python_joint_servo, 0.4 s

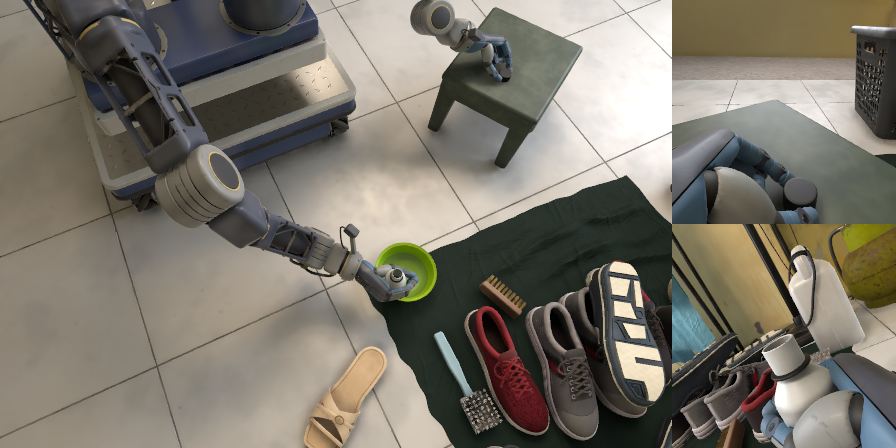R joints -4 107 29 70 -40 -64 63, 736 211 118, 21 96 -17, 98 -21 3, 0, tips 13 36 100, 18 42 102, 5 35 100, -9 38 99. L joints 109 81 36 119 -12 -57 17, 417 605 211, 74 19 -64, 25 -97 0, 12, tips 13 -22 104, 13 -55 105, 6 -38 53, -8 -36 47. Torso joints 10. Camera 912 -46 1015, -36 17 -92, 42 91 0
right.servo_j([-0.072, 1.860, 0.506, 1.214, -0.695, -1.109, 1.093])
right.gripper.move(0.000)
right.move_thumb(0.013, 0.036, 0.100)
right.move_index(0.018, 0.042, 0.102)
right.move_middle(0.005, 0.035, 0.100)
right.move_ring(-0.009, 0.038, 0.099)
left.servo_j([1.907, 1.414, 0.637, 2.070, -0.217, -1.002, 0.295])
left.gripper.move(0.012)
left.move_thumb(0.013, -0.022, 0.104)
left.move_index(0.013, -0.055, 0.105)
left.move_middle(0.006, -0.038, 0.053)
left.move_ring(-0.008, -0.036, 0.047)
torso.move(0.010)

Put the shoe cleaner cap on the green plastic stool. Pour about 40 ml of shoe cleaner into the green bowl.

right.servo_j([-0.072, 1.859, 0.506, 1.216, -0.694, -1.109, 1.092])
right.move_thumb(0.014, 0.061, 0.086)
right.move_index(0.016, 0.026, 0.093)
right.move_middle(0.005, 0.033, 0.098)
right.move_ring(-0.010, 0.036, 0.098)
left.servo_j([1.905, 1.410, 0.636, 2.073, -0.211, -1.001, 0.295])
left.gripper.move(0.000)
left.move_thumb(0.013, -0.036, 0.100)
left.move_index(0.015, -0.042, 0.101)
